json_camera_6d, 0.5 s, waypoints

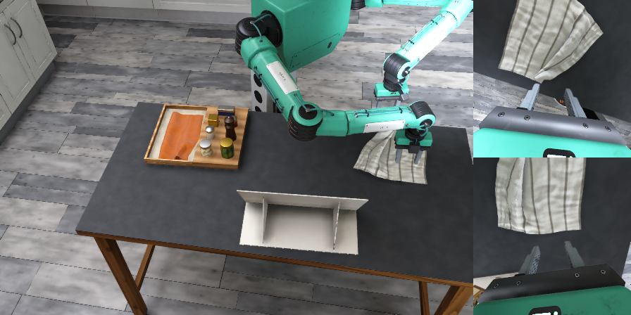R 596 7 1630, 6 68 73, 99 6 -13, 52. L 566 -175 1760, 6 67 74, -100 4 4, 52. Base. Camera 1363, -6 -67 -74
{"right": {"position": [0.596, 0.007, 1.630], "rotation": [0.139, -0.734, 0.665, 0.989, 0.065, -0.135], "gripper": 0.052}, "left": {"position": [0.566, -0.175, 1.760], "rotation": [0.002, 0.738, -0.675, -0.998, 0.042, 0.044], "gripper": 0.052}, "base": [0.000, 0.000, 0.000]}

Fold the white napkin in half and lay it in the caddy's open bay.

{"right": {"position": [0.645, 0.024, 1.651], "rotation": [0.262, -0.715, 0.648, 0.964, 0.155, -0.218], "gripper": 0.052}, "left": {"position": [0.688, -0.158, 1.798], "rotation": [-0.248, 0.724, -0.644, -0.967, -0.143, 0.212], "gripper": 0.052}, "base": [0.000, 0.000, 0.001]}
